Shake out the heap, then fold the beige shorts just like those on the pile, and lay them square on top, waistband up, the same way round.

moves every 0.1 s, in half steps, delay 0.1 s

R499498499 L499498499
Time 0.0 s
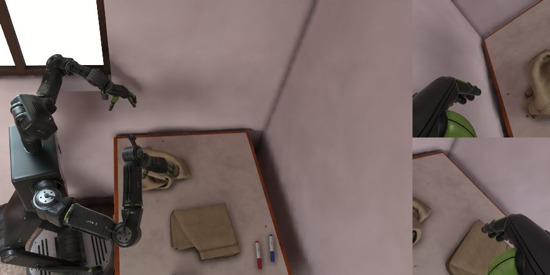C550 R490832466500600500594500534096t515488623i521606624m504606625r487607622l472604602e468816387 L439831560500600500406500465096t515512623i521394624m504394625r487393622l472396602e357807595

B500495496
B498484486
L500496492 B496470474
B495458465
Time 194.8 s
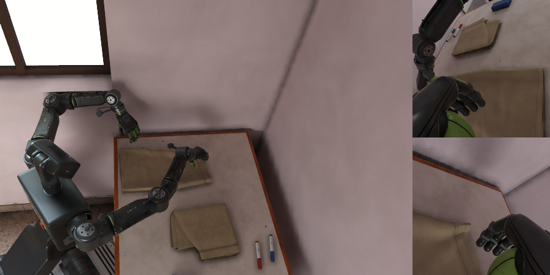C550 R541897533519598498560490580046t515516625i521577625m504578625r487578622l473580609e492847442 L445867542500600500424500565055t515488625i521419626m504418625r488418622l472416609e357839558

R501500490505528515500
R501502490509528511500e496492507
R500506492511528508500e500496500
R503508491511528508500
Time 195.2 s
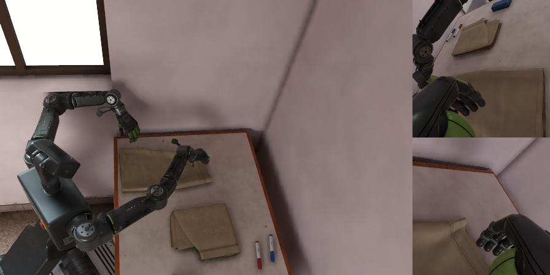C550 R541898532508600500577494564046t515516625i521577625m504578625r487578622l473580609e491847444 L445867542500600500424500565055t515488625i521419626m504418625r488418622l472416609e357838558

R500516492510528507500r500499500
R498518493511526505500
R498520493510524507500
R501522493509522505500
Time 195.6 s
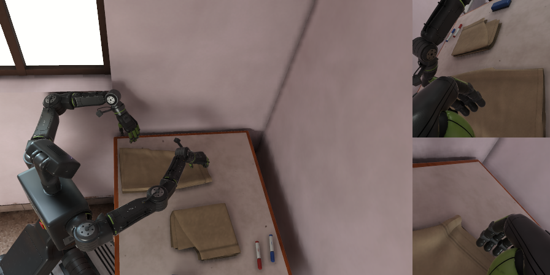C550 R541902531503600508588493546046t515516625i521577625m504578625r487578622l473580609e491848443 L445867542500600500424500565055t515488625i521419626m504418625r488418622l472416609e357838558

R500522494509522505500
R498520493509522505500
R498512493507514504500
R498504496
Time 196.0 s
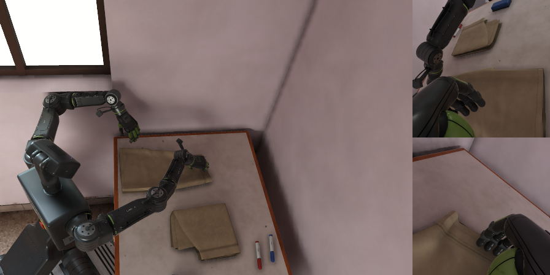C550 R541907531501599514595495531046t515516625i521577625m504578625r487577622l473580609e490851444 L445867542500600500424500565055t515488625i521419626m504418625r488418622l472416609e357838558

R500498497
hold
hold
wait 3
R500496494
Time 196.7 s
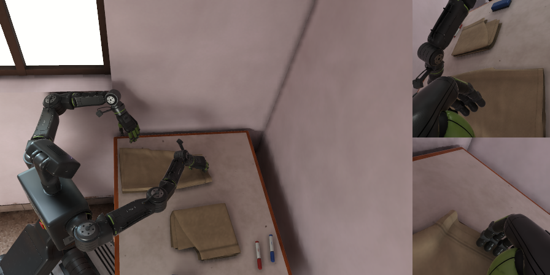C550 R541907531501599515595495530046t515516625i521577625m504578625r487577622l473580609e490852444 L445867542500600500424500565055t515488625i521419626m504418625r488418622l472416609e357838558

R500496494500502500500
hold
hold
R497500497
R499502499
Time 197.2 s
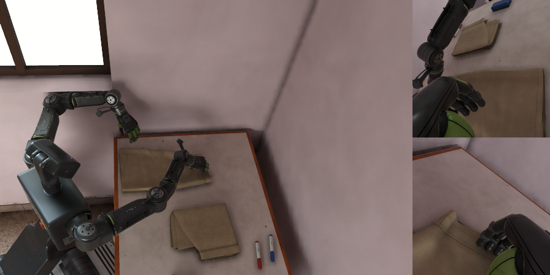C550 R541907531501599515595495530046t515516625i521577625m504578625r487577622l473580609e490851444 L445867542500600500424500565055t515488625i521419626m504418625r488418622l472416609e357838558

R499504499500498500500
R499504499
R497506497
R498506496
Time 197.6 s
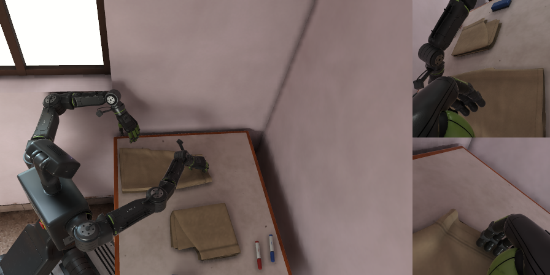C550 R541908531501599515595495530046t515516625i521577625m504578625r487577622l473580609e490852444 L445867542500600500424500565055t515488625i521419626m504418625r488418622l472416609e357838558

R500506497
R500506497
R499506499
R499504499
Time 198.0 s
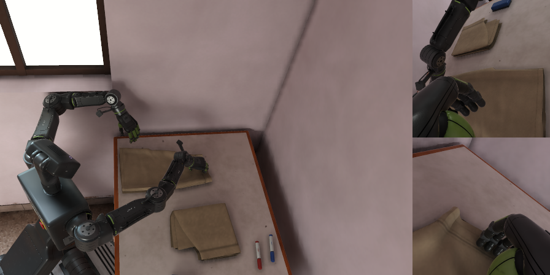C550 R541910531501599515595495530046t515516625i521577625m504578625r487577622l473580609e489853445 L445867542500600500424500565055t515488625i521419626m504418625r488418622l472416609e357838558

R497506497
Rr500501500
hold
R500506497r501501500
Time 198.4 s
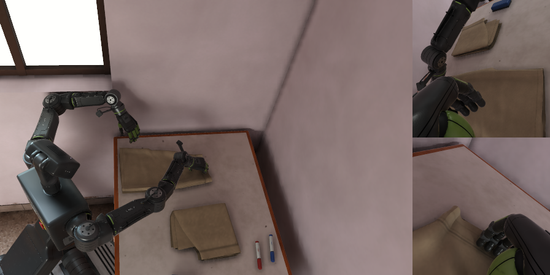C550 R541911531501599515595494530046t515516625i521577625m504578625r487577622l473580609e489854445 L445867542500600500424500565055t515488625i521419626m504418625r488418622l472416609e357838558

Ri500501500
R497506497t500501500m500500501
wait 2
Rt500506500i500495500m500495500r500495500l500496500
R496506496
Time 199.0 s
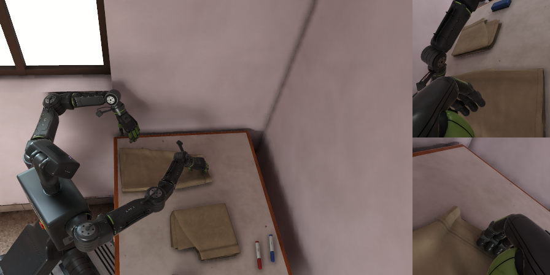C550 R541911531501599515595494530046t515516625i521577625m504577625r488578622l473580609e489854446 L445867542500600500424500565055t515488625i521419626m504418625r488418622l472416609e357838558

R493506496i500495500m500495500r499495500l500496500
R491506495t500505500i500495500m500495500r499495500l500496500
R491506495t500505500i500495500r500495500l500496500
R493506493t500505500i500494500m500496501r500495500l500496500
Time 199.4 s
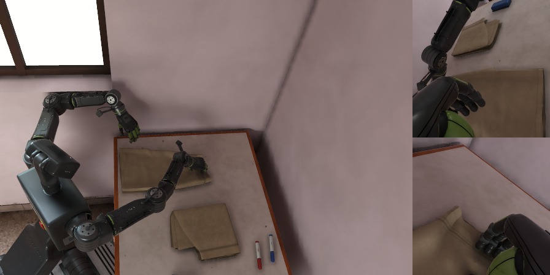C550 R541911531501599515595494530035t515521625i521571626m504572625r487572622l473574609e489854445 L445867542500600500424500565055t515488625i521419626m504418625r488418622l472416609e357838558

R493508493t500505500i500494500m500496501r500495500l500496500
R491508495t500506500i500494500m500496501r500495500l500495500
R491508495t500506500i500493500m500495500r500494500l500495500
R491508495500502503500t500507500i500493500m500495500r500494500l500495500
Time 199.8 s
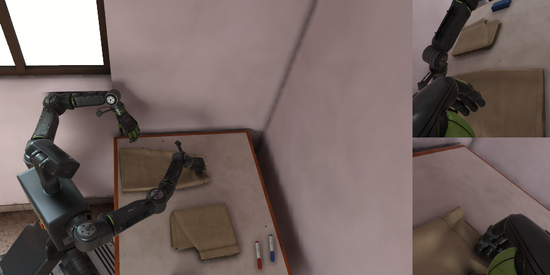C550 R540911531501599515595494530026t515526625i521565626m504568625r487566622l473568609e490853444 L445867542500600500424500565055t515488625i521419626m504418625r488418622l472416609e357838558

R491508495t500507499i500493499m500495500r500494500l500495500
R491508495t500508499i500492499m500495500r500494499l500494500
R491508495t500508499i500492499m500495500r500494499l500494500
R491508495t501502499i500492499m500495500r500494499l500494500
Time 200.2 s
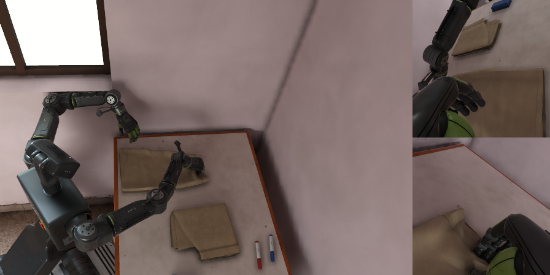C550 R538911531501599515595494530017t514529625i521560626m504562625r487560622l472562609e491853443 L445867542500600500424500565055t515488625i521419626m504418625r488418622l472416609e357838558

R493508493i500497499m500495500r500495500l500494500
Rm500495500r500495500l500494500
Rt501504500i500496499m500499500r500495500
Rt502519495i499487496m500497498
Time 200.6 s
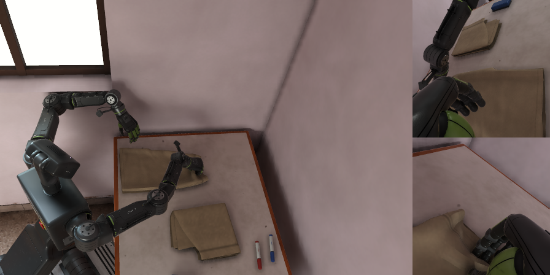C550 R538911530501599515595494530016t514528625i521558626m504559625r487554622l472554610e491853442 L445867542500600500424500565055t515488625i521419626m504418625r488418622l472416609e357838558

Rt504533487i498480492m500493496
Rt506541480i498475488m500490495r500498500
Rt506534482
Rl500499500
R497508497t506533483i499477489m501492497r501494497
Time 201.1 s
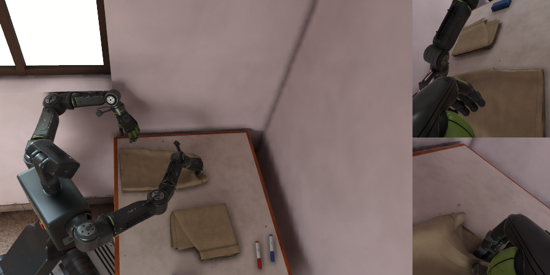C550 R538911530501599515595495530003t514537623i520555626m504556623r487552622l472553610e491853442 L445867542500600500424500565055t515488625i521419626m504418625r488418622l472416609e357838558

Rt506533483i499476489m501491497l500498500
Rt506534483
Rt505534482i498475489
Rt506535482m500491496l500499500
R496506496500500500500i498474488m500490496l500499500 L501492496
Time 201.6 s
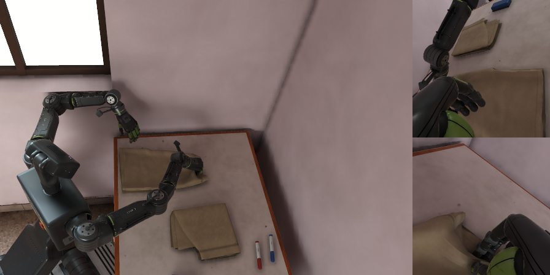C550 R538911530501599515595495530003t514537623i521554626m504555624r487550621l472551610e491853442 L445867542500600500424500565055t515488625i521419626m504418625r488418622l472416609e357838558

R496496496500500497500l500498500 L504474490497496497500
R493486496498500496500t505536481 L510458484496492493500
R490478496498500496500m501490496 L510452481494490492500
R490472496500498494500t505536481i497474488 L508450480494490492500
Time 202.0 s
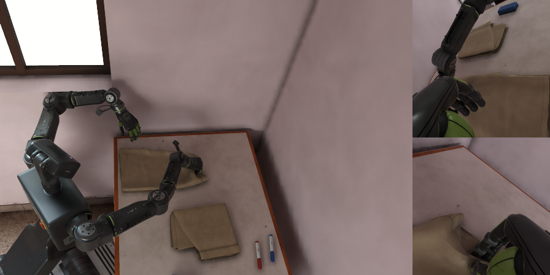C550 R537909530503599514595493530002t515537623i522554627m503555625r488549620l472549610e492852442 L447861540503600497421504562055t515488625i521419626m504418625r488418622l472416609e357837558

R490472493501500493500 L507452481496492493500
R489472495500500494500m501489495 L508452483496492493500
R489472495500500494500t505537481 L510454484496490493500
R486470495500500494500 L510454484494490492500
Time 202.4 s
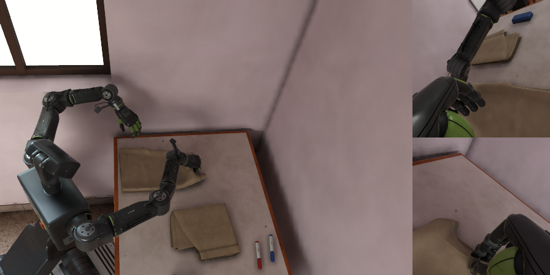C550 R535904530508599514595488530002t515537623i521553626m504554625r488548620l472549610e494849440 L449851536509599494418511556055t515488625i521419626m504418625r488418622l472416609e357835558

R484472493500500492500i497474487 L508452483496490490500
R481470493500500489500t505538480i497473487m501489494 L507454481496490490500e497482497
R477470492500502489500m501488494 L507454481496490490500
R474470492500502489500t505538480 L508454483496490490500
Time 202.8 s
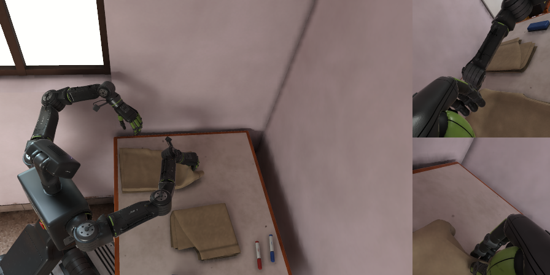C550 R531898529515598514594481530002t515537624i522553627m505555625r488548620l472549610e495846438 L451841533517598491415519549055t515488625i521419626m504418625r488418622l472416609e357831558

R473470491500502489500e503478500 L508452483496490490500
R470470488500502489500e500474500 L507454484496488490500
R466470489500502489500 L507454484496488490500
R463472489500502489500 L507454481496490490500
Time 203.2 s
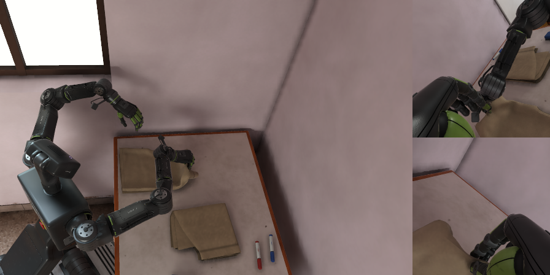C550 R525892527524596514592473528002t515538624i522553627m505555626r488548620l472549610e496841437 L453832530525596489412527540055t515488625i521419626m504418625r488418622l472416609e356828557

R462468488500502489500 L507450481496490490500
R466474489500502492500 L505460483496490493500
R481484493 L503478489
R496492496499500499500 L501492496500500497500
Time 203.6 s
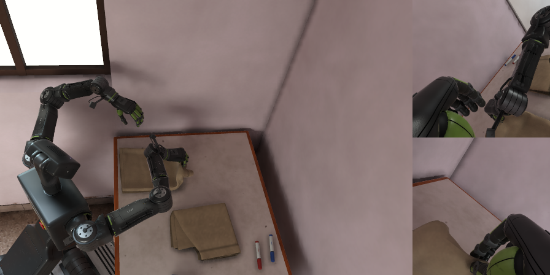C550 R518886525531594514590467527002t515538624i522553627m505555626r488548620l472549610e495838437 L454822527531594488412534533055t515488625i521419626m504418625r488418622l472416609e357825556

L501498499
hold
hold
hold
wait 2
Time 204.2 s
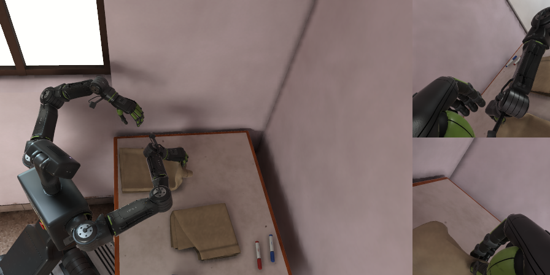C550 R518886525531594513590467527002t515538624i522553627m505555626r488548620l472549610e495838437 L455822527532594488412534533055t515488625i521419626m504418625r488418622l472416609e357825556

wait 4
B495503500
B484508500
R493494496501500499500 B471514500
B460519500
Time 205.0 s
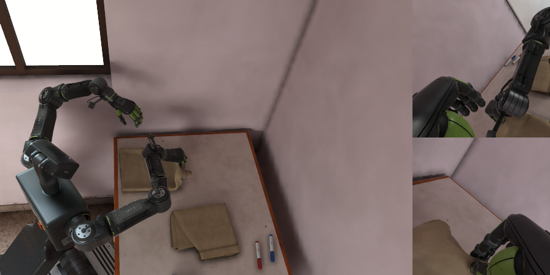C550 R515887524531594513591467527002t515538624i522553627m505555626r488548620l472549610e492838437 L452823526531594488412534533055t515488625i521419626m504418625r488418622l472416609e353825556

B452523500
R496496499 B448525500
B447526501
B449525501
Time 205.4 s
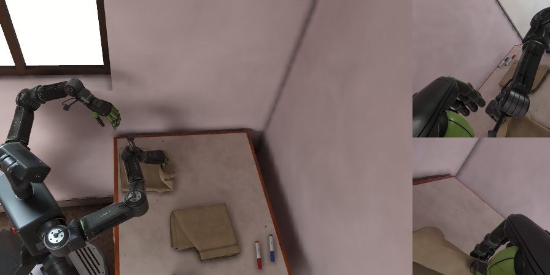C550 R489885518532594513590466527002t515538624i522553627m505555626r488548620l472549610e471837431 L426822519532594488412535533055t515488625i521419626m504418625r488418622l472416609e332825550

B455522500
B464517500
B475512500
B488506500
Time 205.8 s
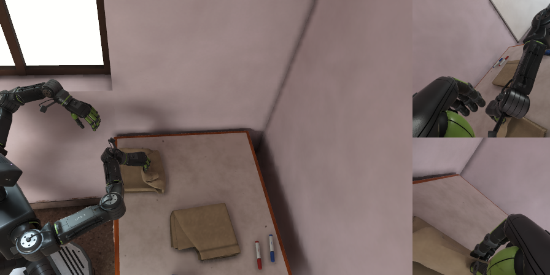C550 R469886513532594513590466527002t515538624i522553627m505555626r488548620l472549610e449838426 L406822515532594488412535533055t515488625i521419626m504418625r488418622l472416609e311825545

hold
hold
hold
hold
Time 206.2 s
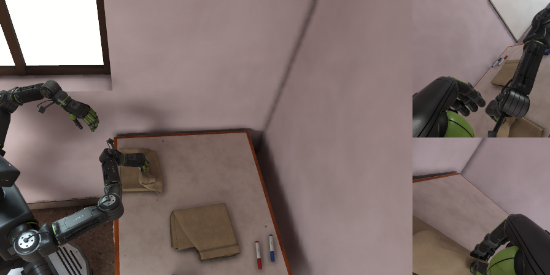C550 R469887513531594513590466527002t515538624i522553627m505555626r488548620l472549610e446838425 L406823515532594488412534533055t515488625i521419626m504418625r488418622l472416609e308825544

hold
hold
hold
hold
